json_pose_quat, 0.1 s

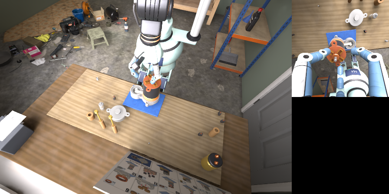R 413 87 1035, -1 -2 -100, -59 -80 2, 62, tips 0 -37 147, 34 20 147, -34 20 147. Base. Camera 782 206 1438, -54 -17 -82, -36 93 4
{"arm": {"position": [0.413, 0.087, 1.035], "rotation": [0.009, 0.950, -0.312, 0.000], "gripper": 0.062, "thumb": [0.000, -0.037, 0.147], "index": [0.034, 0.020, 0.147], "middle": [-0.034, 0.020, 0.147]}, "base": [0.000, 0.000, 0.000]}

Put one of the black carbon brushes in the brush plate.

{"arm": {"position": [0.420, 0.044, 1.009], "rotation": [0.006, 0.978, -0.210, 0.000], "gripper": 0.039, "thumb": [0.000, -0.025, 0.147], "index": [0.023, 0.013, 0.147], "middle": [-0.023, 0.013, 0.147]}}
